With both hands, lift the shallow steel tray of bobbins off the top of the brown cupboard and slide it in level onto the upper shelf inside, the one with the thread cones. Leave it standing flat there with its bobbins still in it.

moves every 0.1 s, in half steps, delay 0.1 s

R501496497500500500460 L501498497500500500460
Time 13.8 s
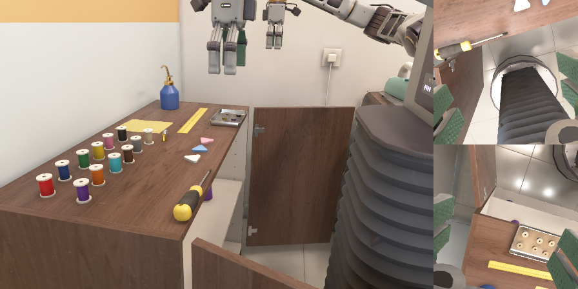C522 R553525549500600499479499402112e646503538 L507524410500600500520500598112e526480311

R495510498500500500460 L504502505501500502460
R485532500500500500461 L507510517501500504460
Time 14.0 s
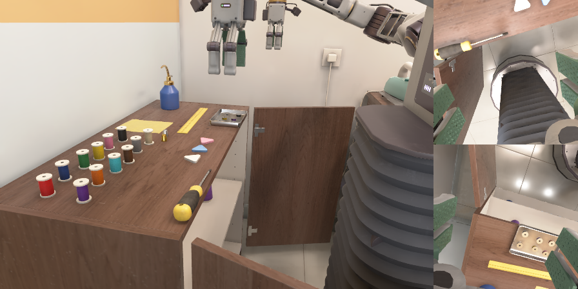C522 R552526549500600499479499402095e646503538 L507524410500600500520500598099e526480312

R470558501 L509520533502500506470
R457578500 L508530548502500510500
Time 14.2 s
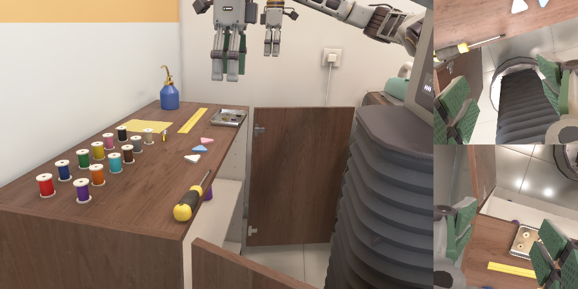C522 R549532549501600499479499402070e644502539 L508527414498600501520500598072e526480314

R451588500502482506500 L511536560504500516500
R450590498504454511500 L515540565506500519500
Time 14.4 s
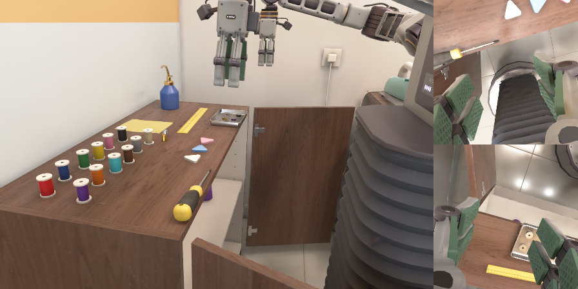C522 R544542549500600500484500401070e642501539 L509531420493600501520500598072e525481319

R455578494508430514500 L516538562506500519500
R463562493509418518500 L513534555506500519500
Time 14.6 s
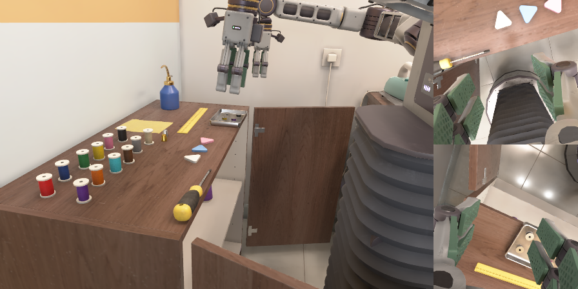C522 R538551549495600501509502400070e641502539 L510536428486599503520500598070e525481325

R469546493512416519500 L511528549505502517500
R473536491516416517500 L511526545505502517500
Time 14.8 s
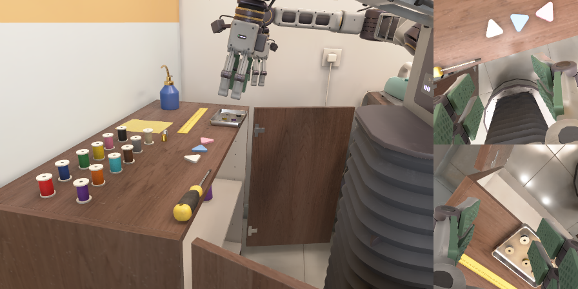C522 R535557549488599502539507408070e642503539 L511539433479598504521500598070e525481330

R475530491519414516500 L510526541504500516500e504496543
R477524492521416515500 L509524539504500516500
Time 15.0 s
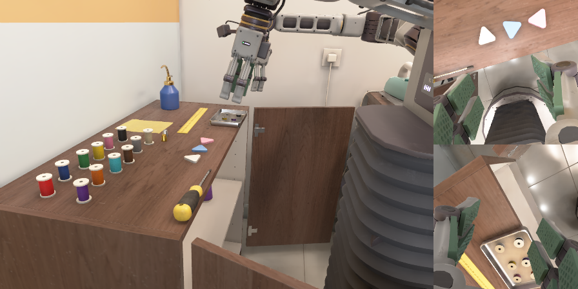C522 R532561548481598504565515426070e643505539 L512542438474596505521500598070e525481334

R481520490525418514500 L507522538504500516500
R485516489527418513500 L509522539504500516500
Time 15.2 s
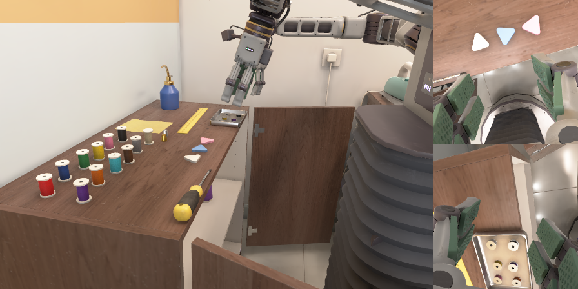C522 R529564548475597506583525451070e644506539 L513545443468594506520500598070e526481339

R484512487529418512500 L509522539504500516500
R485508489533418513500 L509522539505500513500
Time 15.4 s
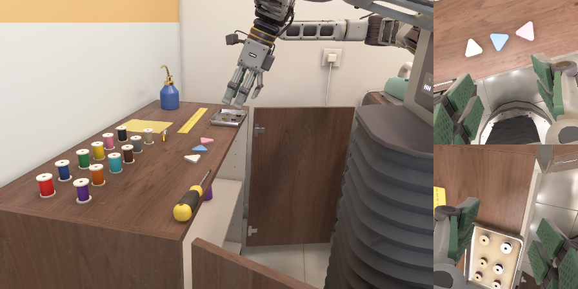C522 R528565546468595507593532481070e646507538 L513548448462592507520500598070e527481343

R486506486537418511500 L509524539505500513500
R488502485540418510500 L510526541504502516500
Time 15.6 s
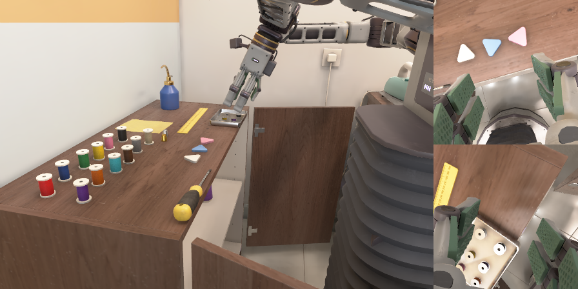C522 R526567545462592509592537515070e648509538 L514551452458590509520500598070e528482348

R489496483543420511500 L511526543504502516500
R490492480544420508500e517518495 L511526543503500514500
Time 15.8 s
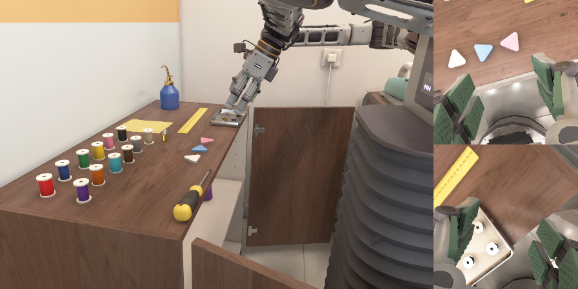C522 R524567544455589511581535547070e650510538 L515554457453588510521500598070e529483353

R492488480548422507500e515518494 L510528548503500514500
R491482478550426508500e517518495 L512532553504500516500
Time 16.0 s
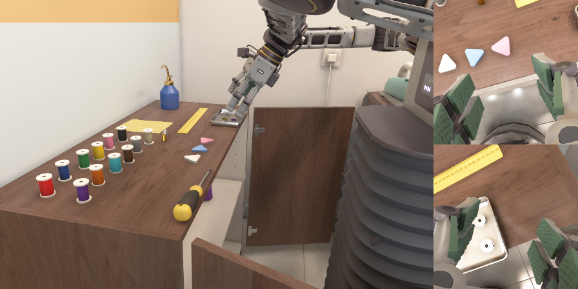C522 R523566542450586512562526574070e653513537 L516558462449585510520501598070e531485359

R492472475549432509500 L512530558506500515500
R498472473540446503500 L512532551504502511500
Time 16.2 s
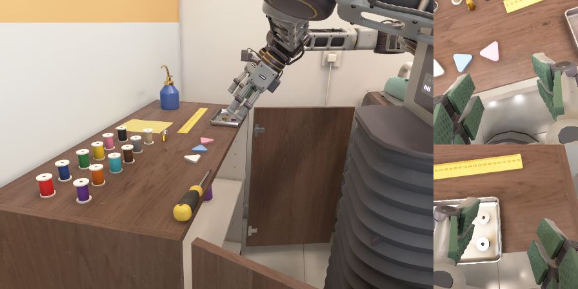C522 R522564539443581514540512591070e655514537 L517561469444582512520500598070e534486366

R499472475529464502500e504494500 L510524541503502507500
R500482485513482501500e498490501 L506512521501500504500
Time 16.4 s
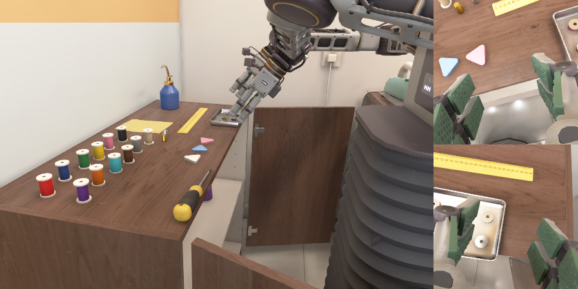C522 R522561537441579515526501597070e656514537 L518565474442580512521500598070e536489371

L503502503501500502500
R501496497 L500496496
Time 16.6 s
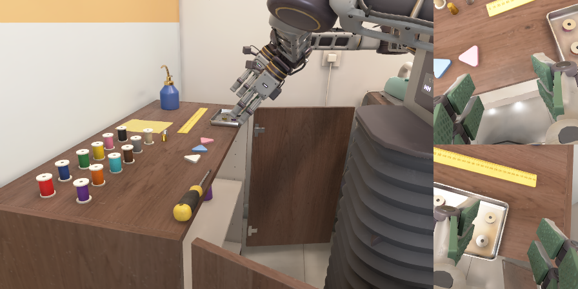C522 R522560536440579514523500597070e656514536 L518565475441580512521500598070e537489372

L501496497
hold
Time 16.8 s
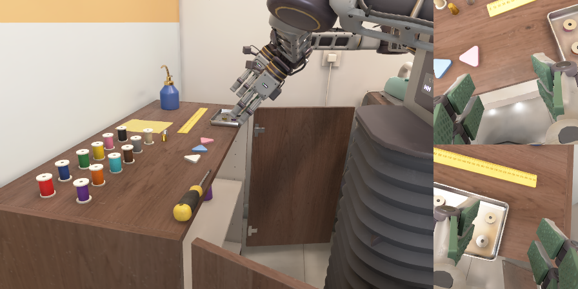C522 R522560536440579514523500597070e656514536 L518565475441580512521500598070e536489372

hold
R503494497 L503494497
hold
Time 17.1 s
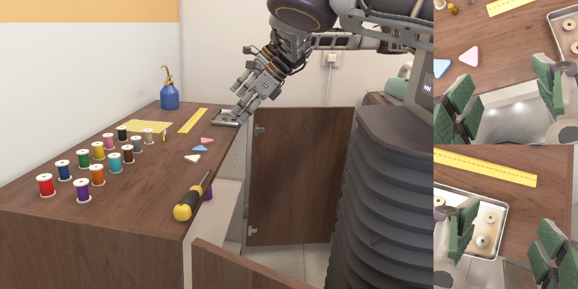C522 R522560536440579514524500597070e656514536 L518565475441580512521500598070e536489372

R503494497
hold
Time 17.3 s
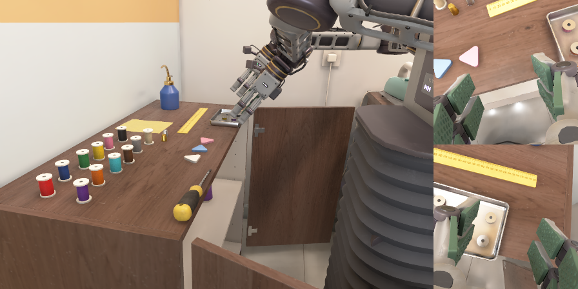C522 R522560536440579514524500597070e656514536 L518565475441580513521500598070e536489372

hold
R492510501500500500460
R481524506502500499460
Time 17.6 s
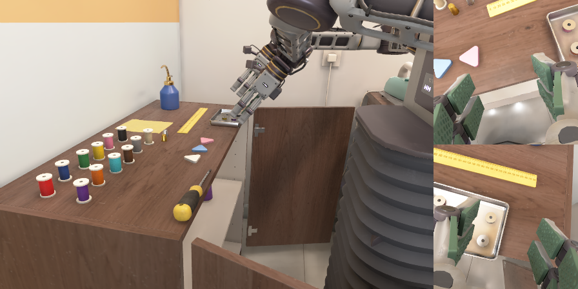C522 R522560536440579514524500597070e656513537 L518565475441580513521500598070e536489372

R471542509501500497460
R468552511499500498460
